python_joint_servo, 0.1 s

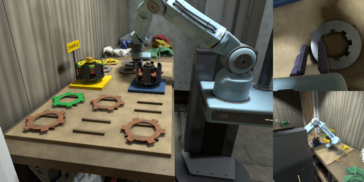R joints 86 53 -50 102 29 111 -21, -59 -459 33, 67 0 -75, 0 -100 0, 23. Torso joints 426. Base. Camera 919 -283 343, -90 -15 -41, -17 99 0
arm.servo_j([1.504, 0.925, -0.869, 1.782, 0.503, 1.935, -0.367])
arm.gripper.move(0.023)
torso.move(0.426)
base.move(0.000, 0.000, 0.000)

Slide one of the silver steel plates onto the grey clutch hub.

arm.gripper.move(0.012)
